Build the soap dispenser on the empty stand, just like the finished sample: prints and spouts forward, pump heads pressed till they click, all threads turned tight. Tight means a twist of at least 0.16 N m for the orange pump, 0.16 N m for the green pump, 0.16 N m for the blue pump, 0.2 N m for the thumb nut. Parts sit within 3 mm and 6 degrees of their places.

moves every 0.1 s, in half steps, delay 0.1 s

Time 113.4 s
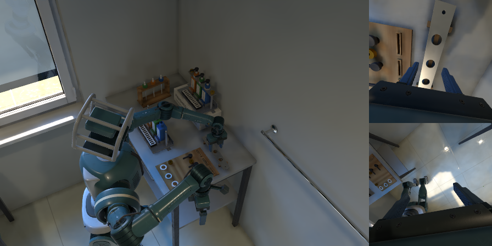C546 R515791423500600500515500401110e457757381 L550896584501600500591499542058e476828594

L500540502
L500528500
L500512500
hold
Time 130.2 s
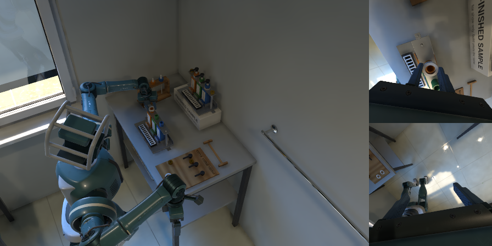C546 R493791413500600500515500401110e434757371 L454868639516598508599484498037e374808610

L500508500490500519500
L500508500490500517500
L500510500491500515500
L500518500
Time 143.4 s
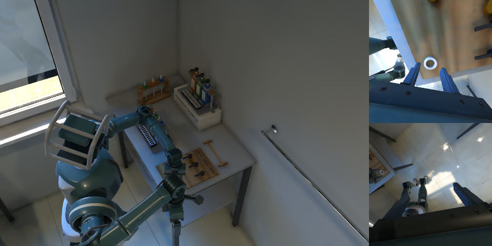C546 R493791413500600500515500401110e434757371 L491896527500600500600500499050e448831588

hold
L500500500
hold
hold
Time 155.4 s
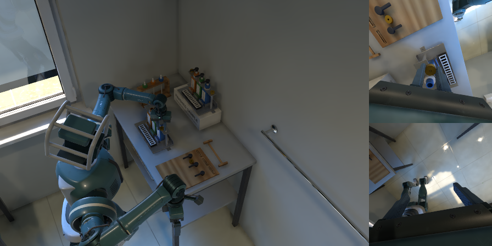C546 R493791413500600501515500401110e434756371 L470864597500600500400500505026e398813613

L456482605500410500500
L456488605500410500500
L458496605502410502500
L458500607502410502500
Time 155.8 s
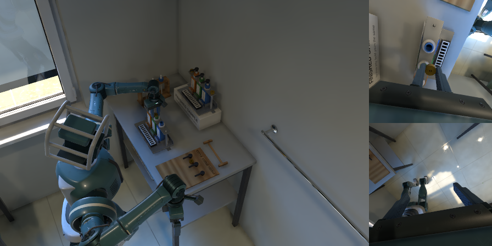C546 R493791413500600501515500401110e434756371 L460860620500600499419500441026e386810612

L456506607500410500500
L456512603502412500500
L464518588502424500500
L473522569502442500500
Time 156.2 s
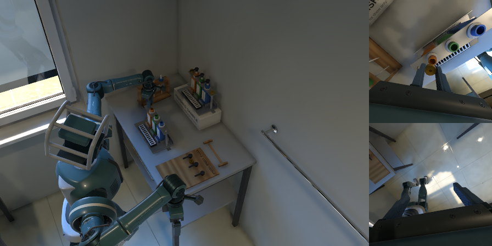C546 R493791413500600501515500401110e434756371 L451862643500600499474499404026e382809612

L482522544502464500500
L490520521500482500500
L499514508500492500500
L500510502
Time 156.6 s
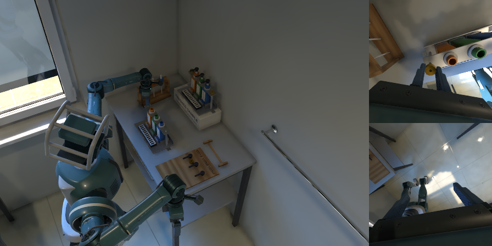C546 R493791413500600501515500401110e434756371 L447867651501600499499499400026e383810612

hold
hold
hold
hold
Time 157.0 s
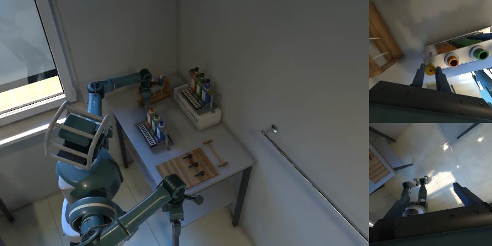C546 R493791413500600500515500401110e434756371 L447868651501600500499500400026e383810612

hold
hold
L500508498
L498516498
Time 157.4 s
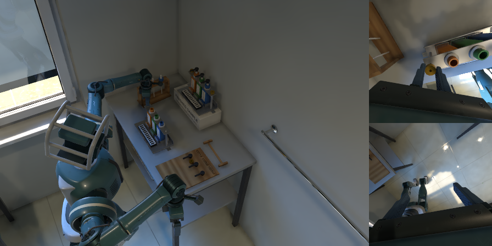C546 R493791413500600500515500401110e434756371 L447868651501600500498500400026e383810612

L498520498502500502500
L500518500
L500510500
hold
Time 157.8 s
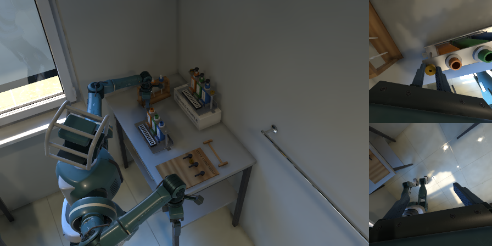C546 R493791413500600500515500401110e434756371 L447872651500600501499501400026e383810612

hold
L500500500500524500500
L500500500500550500500
L500500500498578500500
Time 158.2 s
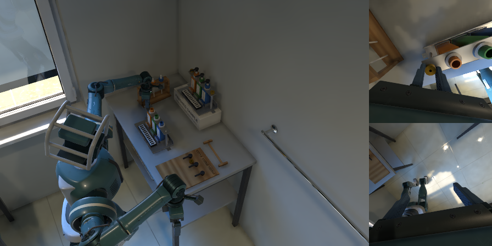C546 R493791413500600500515500401110e434756371 L447872651500600501486501401026e383810612

L500500500498598500500
L500500500500608500500
L500500500498610500500
L500500500498612500500
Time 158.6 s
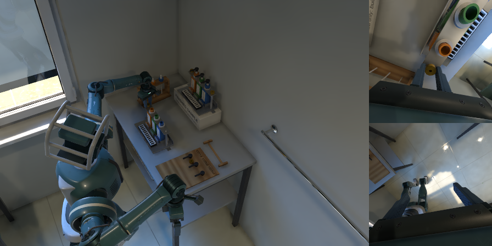C546 R493791413500600500515500401110e434756371 L447872651500600500417500444026e383810612

L500500500500610500500
L500500500500610500500
L502500500500610500500
L502500500500610500500
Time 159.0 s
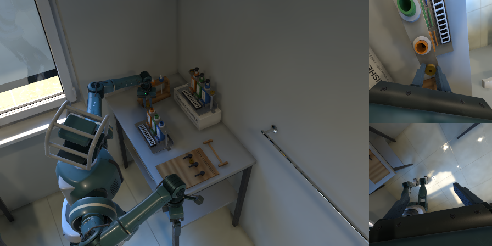C546 R493791413500600500515500401110e434756371 L447872651500600500401500513026e383809612

L502500500500610500500
L502500500500612500500
L502500500500612502500
L502500500500610502500
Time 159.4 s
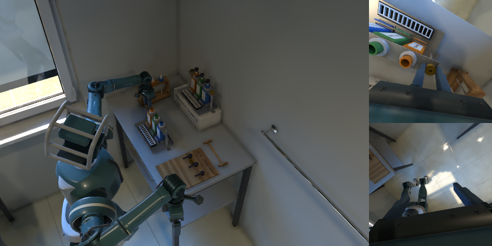C546 R493791413500600500515500401110e434756371 L447872651500600500443500582026e383809612

L502500500500610500500
L502500500498610500500
L502500500498612500500
L502502500500610500500
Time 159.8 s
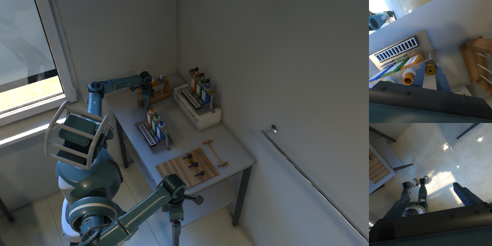C546 R493791413500600500515500401110e434756371 L447872651500600500532500595026e383809612

L502502500498610500500
L502502500498612500500
L502502500498612500500
L502502500498610500500
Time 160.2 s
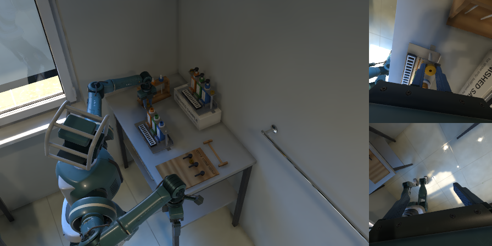C546 R493791413500600500515500401110e434756371 L447872651500600500587500549026e383809612

L502502500498610500500
L502502500498610500500
L502502500498608500500
Re500500500 L502502500500588500500e498508500
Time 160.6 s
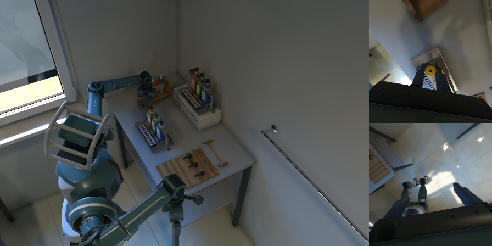C546 R493791413500600501515500401110e434756371 L447872651500600500595500470026e383809612

L502502500500564500510
L502502500500538500500
hold
hold
